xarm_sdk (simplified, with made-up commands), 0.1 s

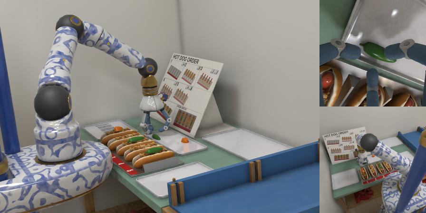R 482 214 25, 0 -1 -100, -3 -100 1, 35, tips 0 -26 133, 22 13 133, -22 12 133. Base. Camera -301 -1544 609, 41 88 -24, 89 -44 -9
arm.set_servo_cartesian([481.6, 214.1, 24.5, 179.7, -0.2, -1.8])
arm.set_gripper_position(210)
arm.move_thumb(0.0, -25.8, 132.6)
arm.move_index(22.1, 12.8, 133.0)
arm.move_middle(-22.1, 12.2, 132.6)
base.move(0.0, 0.0, 0.0)

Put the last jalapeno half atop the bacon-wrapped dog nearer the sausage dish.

arm.set_servo_cartesian([481.0, 213.5, 15.3, 179.8, -0.3, -1.8])
arm.set_gripper_position(212)
arm.move_thumb(0.0, -26.0, 132.7)
arm.move_index(22.3, 12.9, 133.1)
arm.move_middle(-22.1, 13.1, 133.2)
base.move(0.0, 0.1, 0.0)
